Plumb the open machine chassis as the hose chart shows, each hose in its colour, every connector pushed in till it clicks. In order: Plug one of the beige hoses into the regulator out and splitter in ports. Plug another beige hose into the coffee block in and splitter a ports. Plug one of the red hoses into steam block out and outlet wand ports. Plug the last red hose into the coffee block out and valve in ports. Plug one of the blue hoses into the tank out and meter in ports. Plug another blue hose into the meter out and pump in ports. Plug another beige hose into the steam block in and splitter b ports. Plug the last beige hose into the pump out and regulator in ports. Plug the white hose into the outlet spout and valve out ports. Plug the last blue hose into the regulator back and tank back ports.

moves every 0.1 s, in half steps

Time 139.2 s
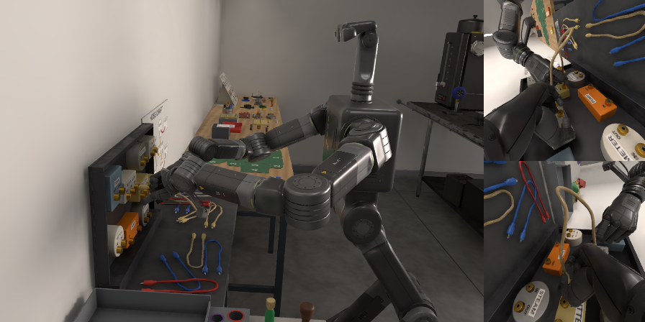C517 R439630564428569502498500400000t517536606i519554608m506545563r490543555l478542550e518607649 L438616531414550511481489402013t518473606i517433608m506456574r490460566l479461559e540584463

R495496504
R495496504
R495496504
R494496505t501508497i502492496
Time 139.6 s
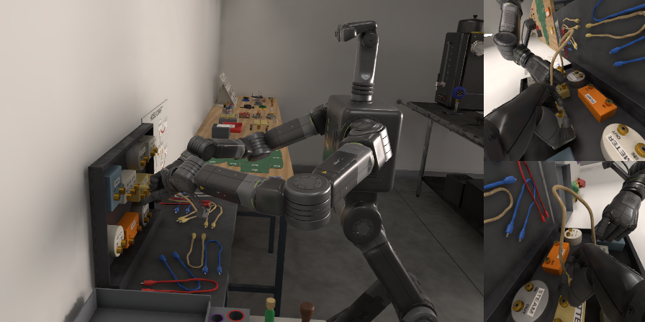C517 R438630564428569501498499400000t517536606i519554608m506545563r490543555l478542550e518606649 L439616531414550511481489402013t518473606i517433608m506456574r490460566l479461559e540584463

R494496505t501510496i502491495
R494494505t501511495i502489494
Rt501513494i501488493
Rt502514493i502487492
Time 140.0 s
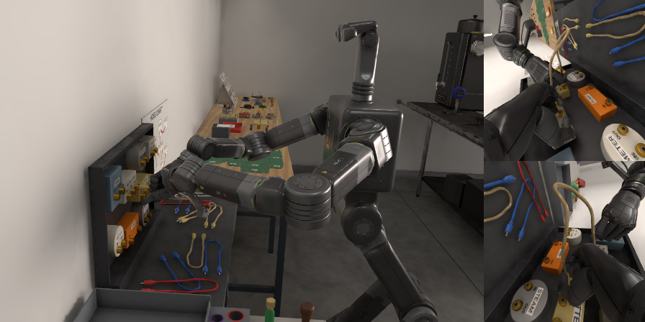C517 R438630564428569501498499400000t518536606i519554608m506545563r490543555l478542550e517606649 L439616531414550511481489402013t518473606i517433608m506456574r490460566l479461559e540584463

R495498506t502515492i503486491
hold
hold
hold
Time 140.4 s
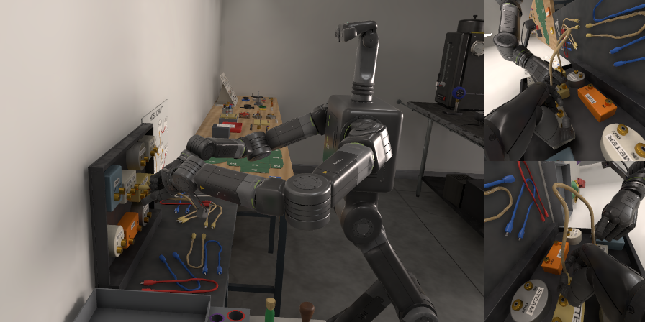C517 R438630565428569501498499400000t518537605i519554607m506545563r490543555l478542550e517606649 L439616531414550511481489402013t518473606i517433608m506456574r490460566l479461559e539584463

R490498507t503519489i504482488r500500501l501500501
R486498509t503520488i504481487
R483496510
R479496512
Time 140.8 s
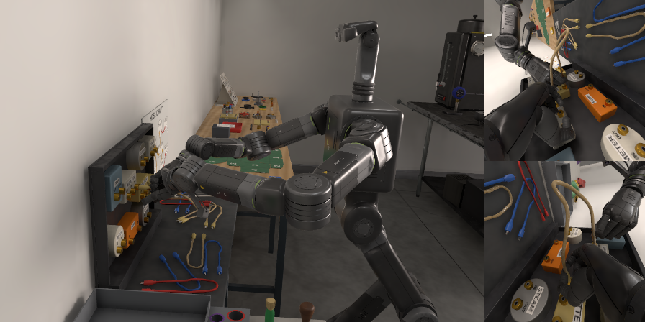C517 R437630565428570501498499400000t518537604i519553606m506545563r490543556l478542551e517605649 L439616531414550511481489402013t518473606i517433608m506456574r490460566l479461559e539584463

R479496512
R476496512
R476496512
hold
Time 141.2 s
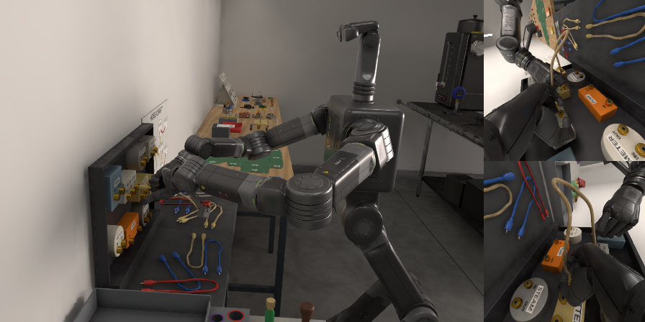C517 R436630565428570501498499400000t519537603i520553605m506545563r490543556l478542551e517605648 L439615531414550511481489402013t518473606i517433608m506456574r490460566l479461559e540584463

hold
hold
R482498511500504503500
R481502509
R478502509
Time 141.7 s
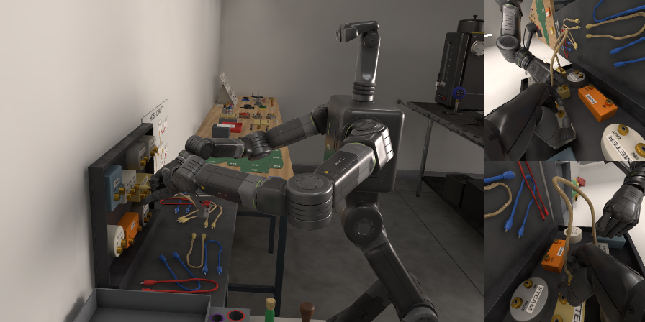C517 R436630565428569502497499400000t519537603i520553605m506545563r490543556l478542551e517605648 L439615531414550511481489402013t518473606i517433608m506456574r490460566l479461559e539584463

R476500512
R472498514
R471496516t501519491i503483491
R472496514
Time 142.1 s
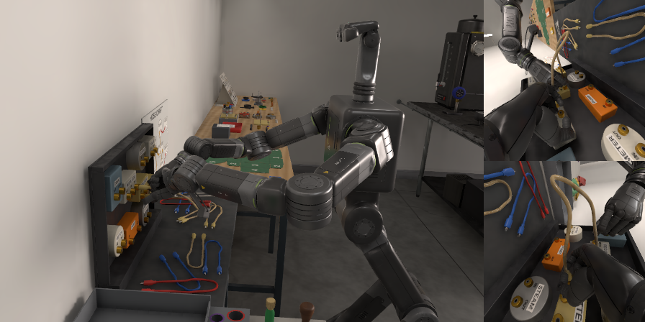C517 R435631566428569502497500400000t519538603i520553605m506545563r490543556l478542551e517605648 L439615531414550511481489402013t518473606i517433608m506456574r490460566l479461559e539584463

hold
hold
R490496507
R502496501
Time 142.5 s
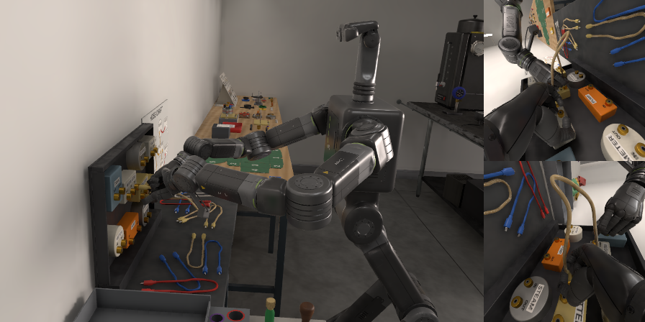C517 R435630565427569502497500400000t519538603i520553605m506545563r490543556l478542551e517605648 L439615531414550511481489402013t518473606i517433608m506456574r490460566l479461559e539584463

R506498502
R506500502i504482489
R505498504t502519489
R505498504i504482488
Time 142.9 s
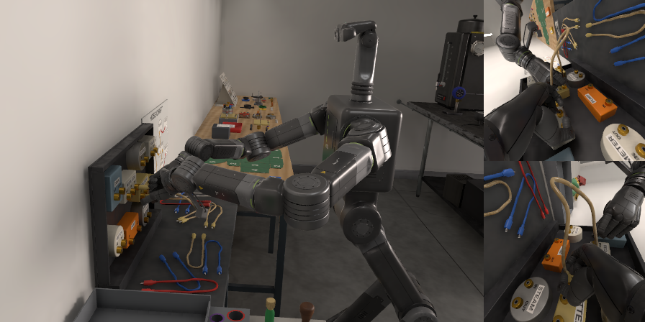C517 R435631565428569502497500400000t518538605i519553607m506545563r490543556l478542551e517606649 L438616531414551511481489402013t518473606i517433608m506456574r490460566l479461559e539584463

Rt502518490i504483489r500501499l500500499
Rt501513493i503487492m500500499
Rt501509496i502491495r500501498l500501499
Rr500500499
Rt501511495i502489494
R503498502t502513493i503487492r500500501l500499501
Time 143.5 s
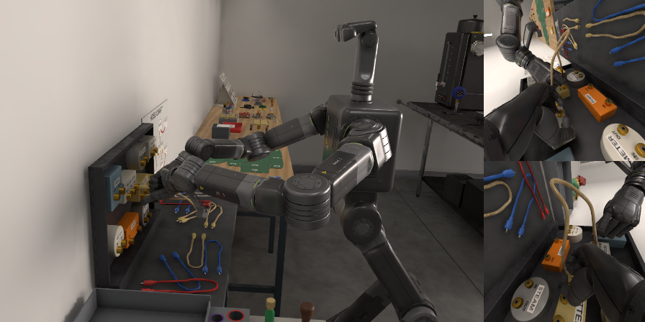C517 R436630565428569502497500400000t518537605i519554607m506545562r490544555l478543550e517606649 L438616531414550511481489402013t518473606i517433608m506456574r490460566l479461559e540584463

Rt501511494i502489493m500499501r500499501 Lt500499500i500502500
Rt500503498i500498497m500499505r500499502 Lt500494498i501506497m500500498r500500499l500499499
Rt500494502i499509500m500500508r500496506l501497505 Lt500498499i500502499m499500500r500500501l500499500
Rt499490502i498512501m500499510r500498509l501498508 Lt500493498i501506498m500500498r500500498l500500499
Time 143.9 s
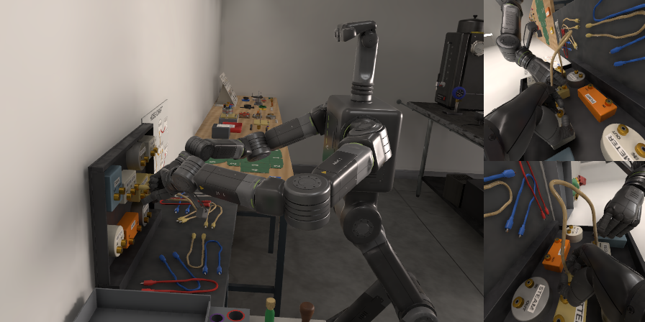C517 R436631565428569502496500400002t518535606i518559607m507544568r490540560l478540554e517606649 L438616531414550511481489402008t518469605i518437606m506457573r490460566l479460559e540584463

Rt499489502i498512501 Lt500501501i500500501m500500501r500500501l500500501
Rt500494500i499506500 Lt500497499i500504499m500500499r500500498l500500499
Rt500499500i500501500m500500502r500500502 Lt500504502i499497502m500500502r500500501l500500501
Rt500501499l501500501 Lt500503501
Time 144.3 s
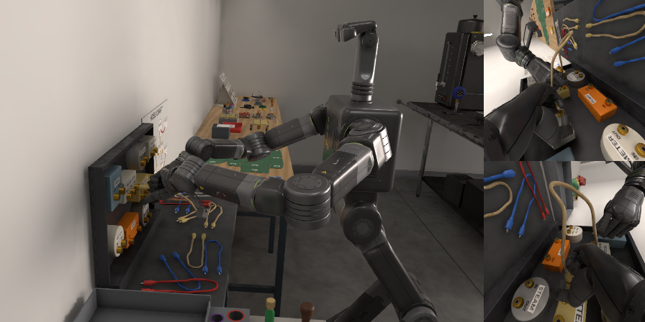C517 R436631565428569502497500400013t517527607i517567608m507543574r490540566l478540559e518606649 L438616531414550511481489402007t518469606i518438607m506457574r490460565l478461559e540584463

R509486502 L508504503
R520468500 L518514506
R530462517500498500500 L530528507500498500500
R537472550500496500500 L537538510501496496500
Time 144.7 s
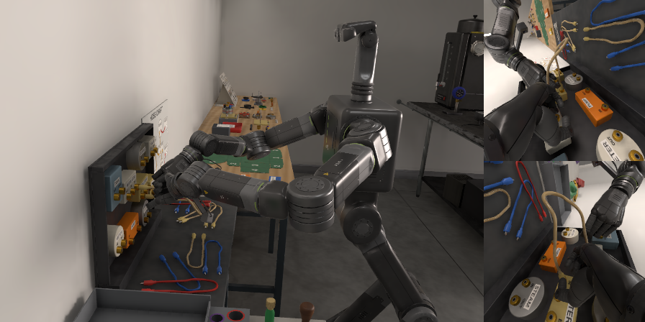C517 R440625567428569502497500400012t517528606i517567608m507543575r490540566l479539560e518605651 L442620531414551510482489402009t518471606i518436608m506457574r490460566l478461560e541584462

R539488581500494500500 L545548513500492493500
R536500596500492500500 L549552514503486490500
R535506601501492498500 L552556514504484488500
R537508602501490498500 L553558512505482486500
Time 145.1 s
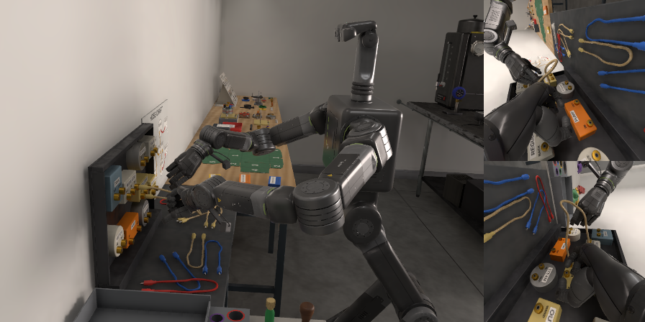C517 R447626586428569498503500400012t517527606i517567608m507543575r490540566l479539560e524607670 L452632533418557503491493401009t518471606i518436608m506457575r490460566l478461560e545585460

R536508599501490498500 L553558512506480485500
R535508601500490500500 L553560512506480485500
R533508599500490500500 L549560511505482486500
R533510599500490497500 L549560511507482488500
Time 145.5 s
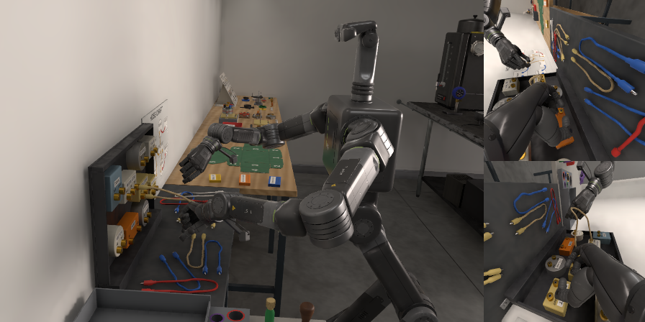C517 R454628607428569493510500401012t517527606i517567608m507543575r490540566l479539560e535605688 L463645535424565495504497400009t518471606i518436608m506457575r490460566l478461560e550591459

R535510598500492497500 L544558511506484489500
R533510597500494500500 L541556508504488491500
R530508587500494500500e558478556 L532550507
R523506569e546478542 L524542505501498498500
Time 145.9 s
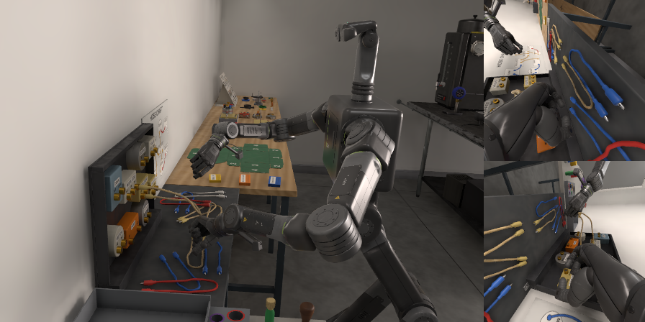C517 R461630625429569489515500401012t517527606i517567608m507543575r490540566l479539560e547601701 L470657537428569492510500401009t518471606i518436608m506457575r490460566l478461560e554600460

R515504546 L513528502
R507502520 L506514502
hold
hold
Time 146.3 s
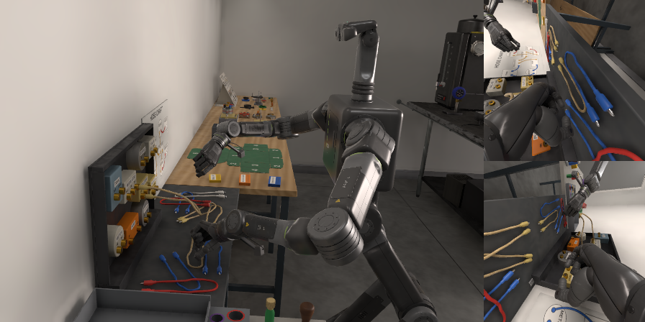C517 R462630629429569489515500401012t517527606i517567608m507543575r490540566l479539560e551599705 L471660537429570492511500401009t518471606i518436608m506457575r490460566l478461560e556603461

hold
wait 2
L501498498
R501498498 L501498496
hold
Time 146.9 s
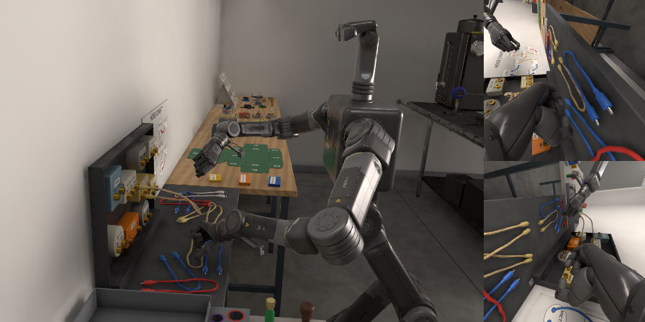C517 R462630629429570489515500401012t517527606i517567608m507543575r490540566l479539560e551599705 L471660537429569492511500401009t518471606i518436608m506457575r490460566l478461560e556602461

hold
R500498500 L502498501
hold
L502500501500498500500
L503512500500492500500
L506524499500484500500
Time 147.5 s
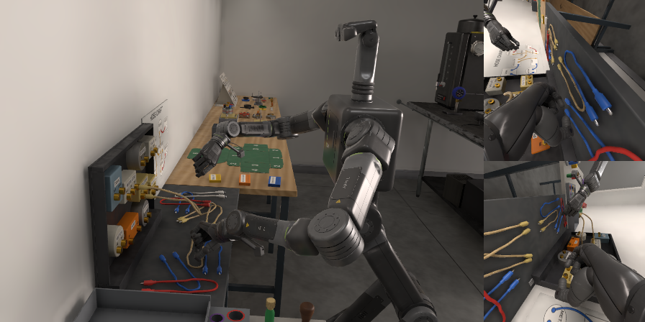C517 R462630629429570489515500401012t517527606i517567608m507543575r490540566l479539560e551599705 L471660537429570491512500401009t518471606i518436608m506457575r490460566l478461560e556604461

L506530499500476500500
L503528500499470502500
L501524498499470502500
L501520498500474500500
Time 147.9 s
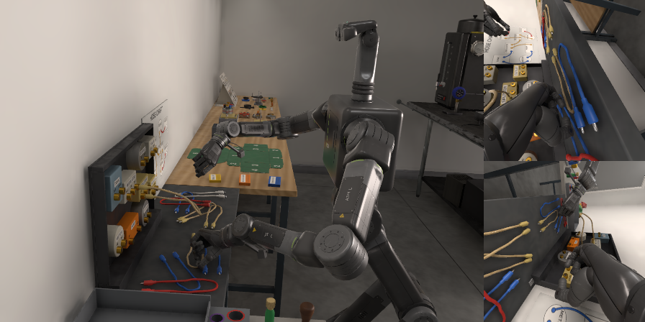C517 R462630629429570489515500401012t517527606i517567608m507543575r490540566l479539560e551599705 L472667536432570477531500405009t518471606i518436608m506457575r490460566l478461560e561616467

L500514500500480500500
L500514500500486500500
L501512498499492502500
L503512500
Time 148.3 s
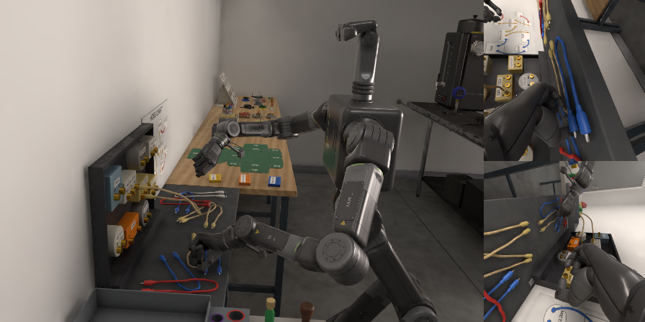C517 R462630629429570489515500401012t517527606i517567608m507543575r490540566l479539560e551599705 L472670536435569470541500409009t516471606i518436608m506457575r490460566l478461560e564621470

L503510500
hold
Lt504500501
hold
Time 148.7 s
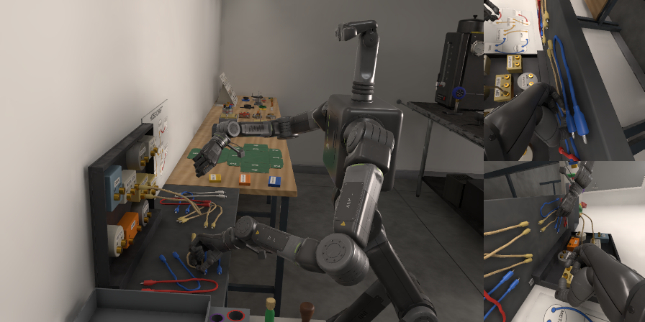C517 R462630629429570489515500401012t517527606i517567608m507543575r490540566l479539560e551599705 L472671535435569469542499409009t515470606i518436608m506457575r490460566l478461560e564622471

Lt505501501
hold
Lt503495500i501505500
Lt502495500
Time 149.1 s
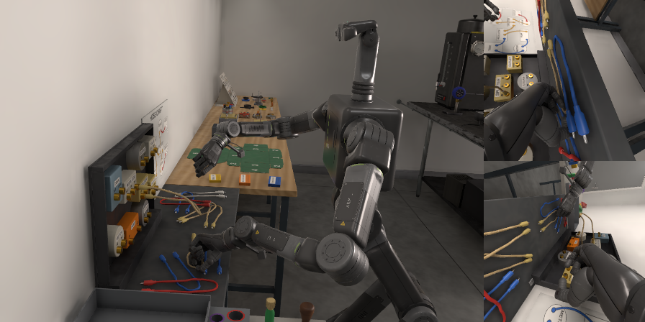C517 R462630629429570489515500401012t517527606i517567608m507543575r490540566l479539560e551599705 L472671535435569469542499409008t515470607i518437608m506457574r490460566l478461560e563622471

Li501505500
Li500505500
Lt502498500i500505500
Lt501498500i500505500
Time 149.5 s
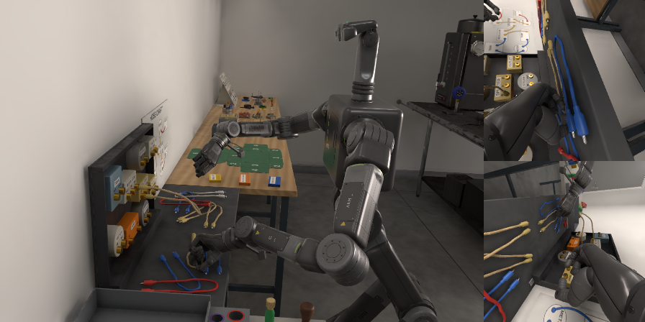C517 R462630629429570489515500401012t517527606i517567608m507543575r490540566l479539560e551599705 L472671536434569470542500409001t517465607i518443608m506457574r490460566l478461560e564622471

Lt501497500i501505500
Li501505500
Lt501497499i501505499
Lt500497500i500505499
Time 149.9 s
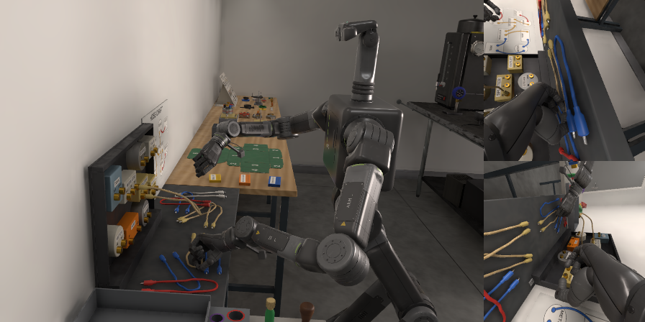C517 R462630629429570489515500401012t517527606i517567608m507543575r490540566l479539560e551599705 L472670536434569470542500409000t518463607i519446608m506457574r490460566l478461560e564622471

Lt500496499i501505498
Lt500495499
Lt500497498
Lt501491494i502510494m500500497r500500498l501500498
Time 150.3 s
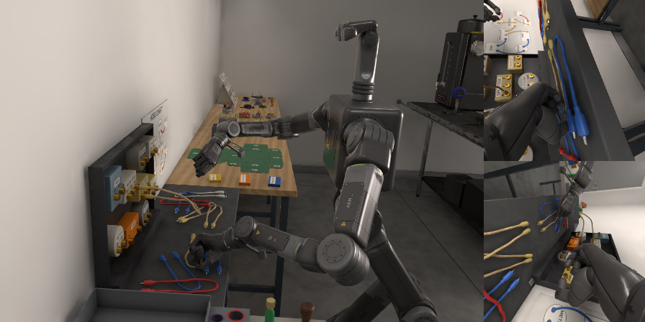C517 R462630629429570489515500401012t517527606i517567608m507543575r490540566l479539560e551599705 L472670536434569470542500409000t518462607i519447609m506457574r490460566l478461560e564622471

Lt502485491i503515490r500500497
Lt502484490i504515489m500500497r500500497l501500497
L503498500m500500497r500500497
L503484500m500500497r500500497l501500498
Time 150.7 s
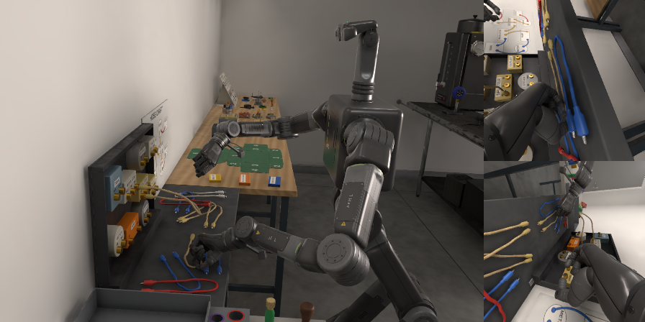C517 R462630629429570489515500401012t517527606i517567608m507543575r490540566l479539560e551599705 L472671536435569470542500409000t518461607i519447608m506456571r490460562l479461556e564622471

L503464500501500498500m500500497r500500497l500500498
L503450500t501489493i502512493m500500497r500500497l500500498
L508436499504496498500t501493496i502508496m500500497l500500498
L516422499505492496500m500500497r500499497l500499498
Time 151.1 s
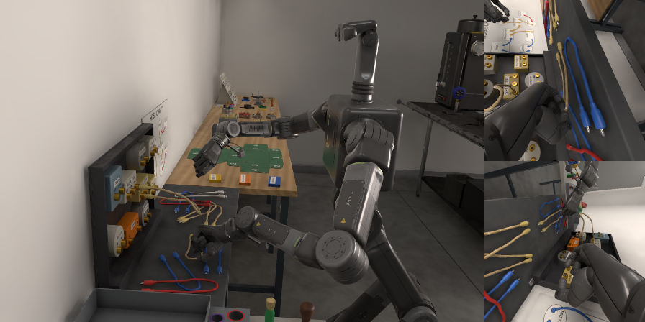C517 R462630629429570489515500401012t517527606i517567608m507543575r490540566l479539560e551599705 L473662536436570470543501410000t519462607i521447609m506456567r490460559l479461554e563618468

L523412499508488493500i500508495m500500497l500499498
L528408503509486492500
L525410513510484490500m500499498r499499499l500499499
L519412531513484490500l500499499
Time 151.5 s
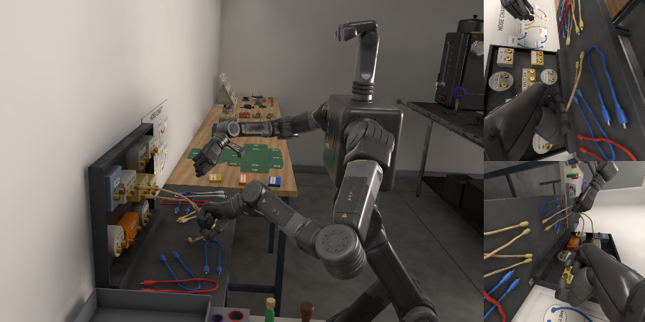C517 R462630629429570489515500401012t517527606i517567608m507543575r490540566l479539560e551599705 L478644536443576469551503414000t518462607i519447609m506456563r490459557l479459552e560614466

L510420550513484490500t501491495i502509494m500499499r499499499e440510538
L502428561513484490500t500492495i501508495r500498499l500499499
L498434570513484490500
L497438575513484492500
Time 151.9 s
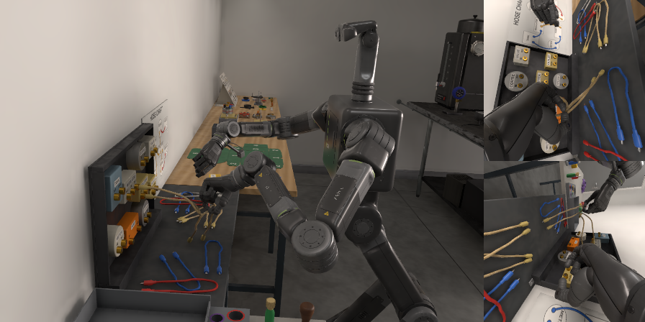C517 R462630629429570489515500401012t517527606i517567608m507543575r490540566l479539560e551599705 L479629548452583470561507421000t518462607i519447608m506455563r490457556l478458551e546617477

L494442575512484494500
L493444577512486494500
L492450574509490494500
L493456567505494496500
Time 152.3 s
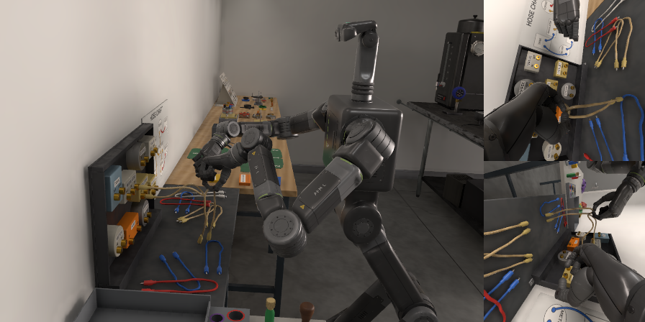C517 R462630629429570489515500401012t517527606i517567608m507543575r490540566l479539560e551599705 L478618564459587473569510428000t518462607i519448608m506455563r490457556l478458551e531618495

L495466554504496498500
L496474539
L498484523
R502498497 L500490510
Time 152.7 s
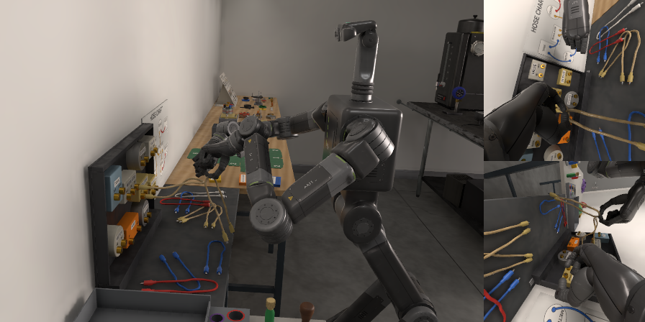C517 R462630629429570489515500401012t517527606i517567608m507543575r490540566l479539560e551599705 L477613574460588473570511430000t518462607i519448608m506455563r490457556l478458551e525616506

L502496501
hold
hold
hold
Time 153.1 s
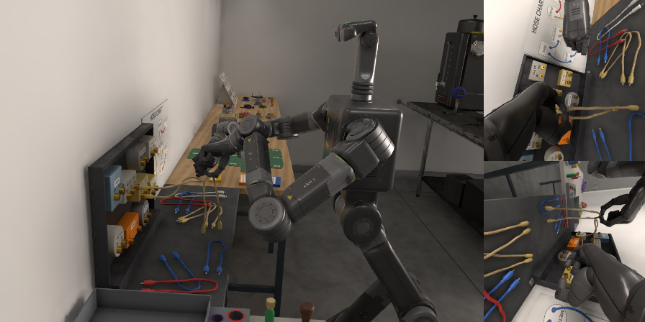C517 R462630629429570489515500401012t517527606i517567608m507543575r490540566l479539560e551599705 L477612574460588474570511430000t518462607i519448608m506455563r490457556l478458551e524616506

hold
L504498495
hold
hold
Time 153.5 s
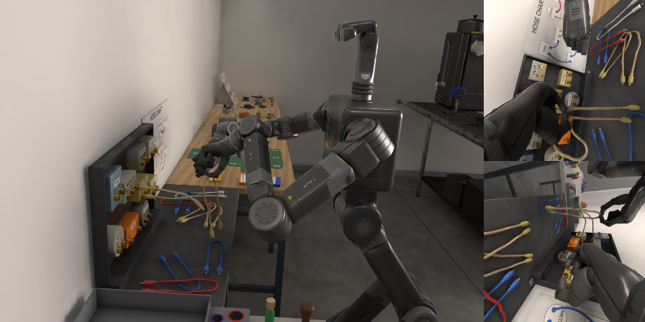C517 R462630629429570489515500401012t517527606i517567608m507543575r490540566l479539560e551599705 L477612574460588474570511430000t518462607i519448608m506455563r490457556l478458551e525616506

hold
hold
hold
hold
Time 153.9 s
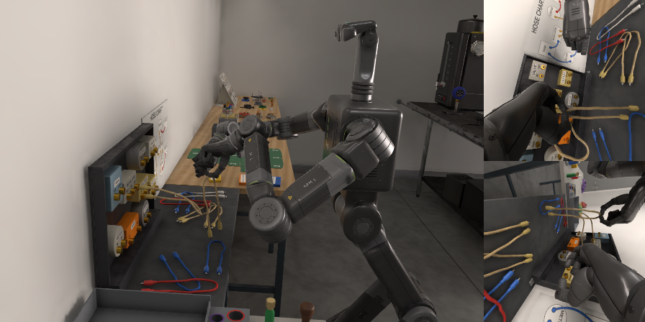C517 R462630629429570489515500401012t517527606i517567608m507543575r490540566l479539560e551599705 L477612574460588474570511430000t518462607i519448608m506455563r490457556l478458551e525616506

hold
hold
hold
hold
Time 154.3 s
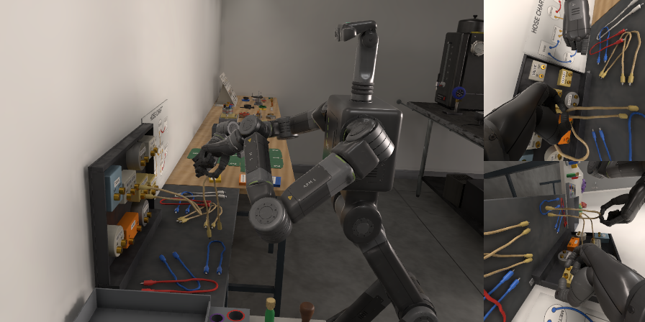C517 R462630629429570489515500401012t517527606i517567608m507543575r490540566l479539560e551599705 L477612574460588474570511430000t518462607i519448608m506455563r490457556l478458551e525616506

hold
hold
hold
L486498502502498501500
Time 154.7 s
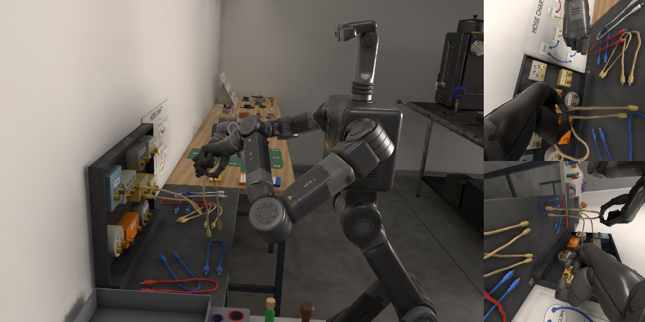C517 R462630629429570489515500401012t517527606i517567608m507543575r490540566l479539560e551599705 L477612574460588474570511430000t518462607i519448608m506455563r490457556l478458551e525616506

L470500507504494498500
L466500509510486497500
L468498509514480495500
L472498507519476494500
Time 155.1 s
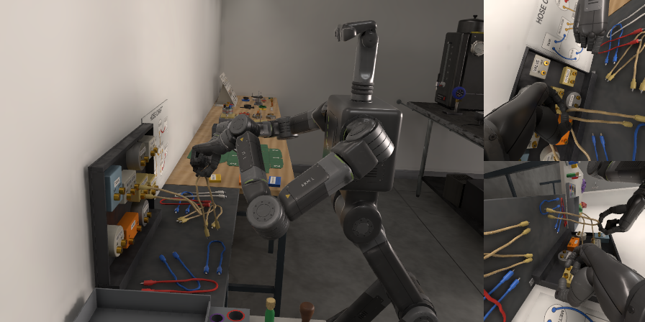C517 R462630629429570489515500401012t517527606i517567608m507543575r490540566l479539560e551599705 L469613576465591476578513439000t518462607i519448608m506455563r490457556l478458551e523616510

L474498505521474495500
L478498503521474495500
L478498503520474497500
L478500503520474497500e494496511
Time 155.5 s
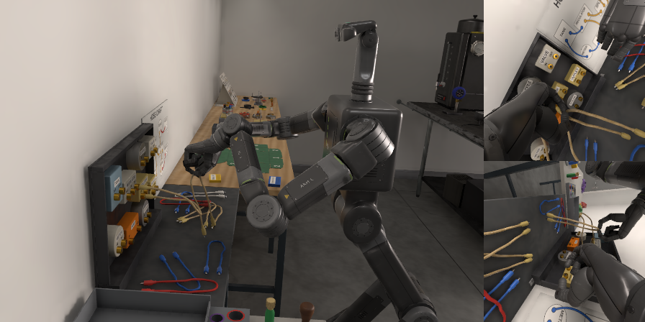C517 R462630629429570489515500401012t517527606i517567608m507543575r490540566l479539560e551599705 L465613577472594483587518454000t518462607i519448608m506455563r490457556l478458551e523617515

L479500505520474500500e492488501
L479500505522474501500e493492502
L479500505522474501500e495494504
L479500505520474503500e493490502
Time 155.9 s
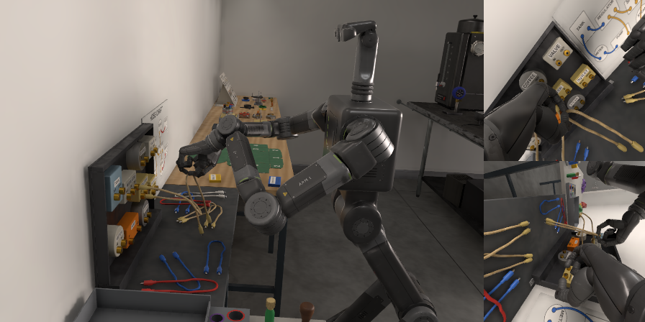C517 R462630629429570489515500401012t517527606i517567608m507543575r490540566l479539560e551599705 L460614579474596493594523477000t518462607i519447608m506455563r490457556l478458551e522616516

L479500505519474504500t501492496e491486498
L478502506521474505500e493490500
L474504508521476505500e497498508
L469510512520476507500
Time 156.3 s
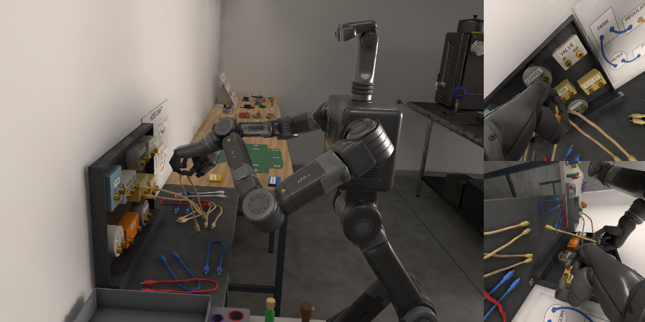C517 R462630629429570489515500401012t517527606i517567608m507543575r490540566l479539560e551599705 L454615582471596502596529498000t518462607i519447609m506455562r490457556l478458551e520614516

L475520517518478506500
L512526517511486506500
L555526516
L584528515
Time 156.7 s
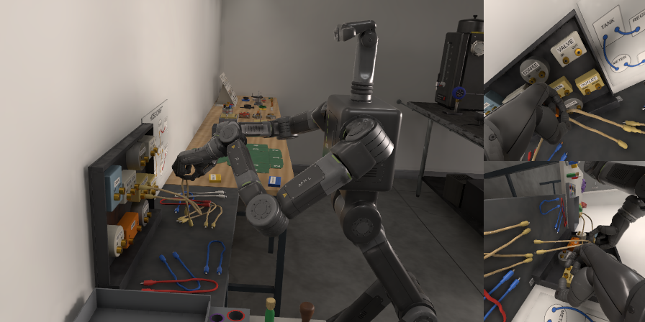C517 R462630629429570489515500401012t517527606i517567608m507543575r490540566l479539560e551599705 L458620586468595506595531508000t518462607i519447609m506455562r490457556l478458551e524619520

L591532515e530534497
L589538514
L583544512500500497500t501491495i502509494
L577552510500500493500t501492495i502508495
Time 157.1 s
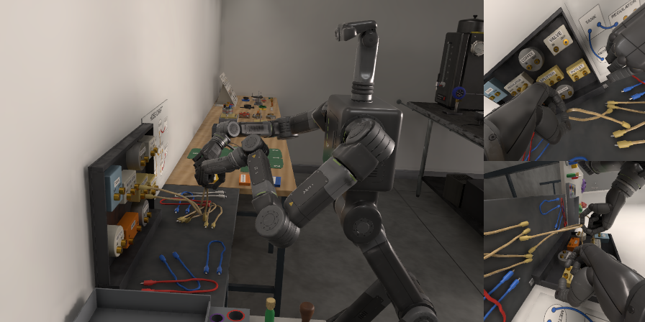C517 R462630629429570489515500401012t517527606i517567608m507543575r490540566l479539560e551599705 L476629589469595506595531508000t518462607i519447609m506455563r490457556l478458551e531626519

L573558512501500488500
L569566511502500484500
L563572509503500480500t500492496e536530502
L556578509501500478500e534526498
